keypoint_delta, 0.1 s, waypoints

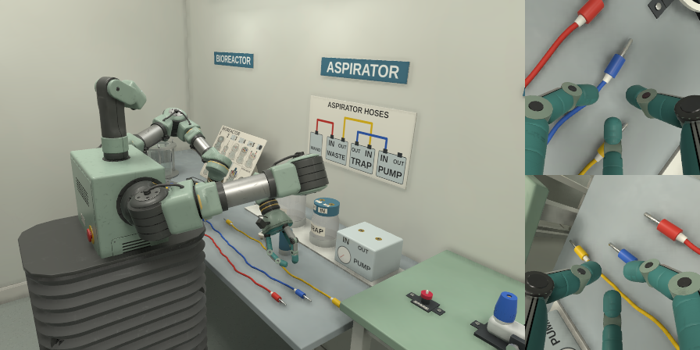R 95 585 992, 38 74 -56, -42 68 60, 25, tips 0 -20 147, 18 10 147, -18 10 147. L -200 615 1424, -23 88 41, -33 -47 82, 30, tips 0 23 147, 20 -11 147, -20 -11 147. Base. Camera 679, 1 31 95, 100 -2 0

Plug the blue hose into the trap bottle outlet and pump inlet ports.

R490538513506489495504498498t500500500i500500500m500500500 L531526457460452526463469553t500499499i501500500m500500500 B500500500
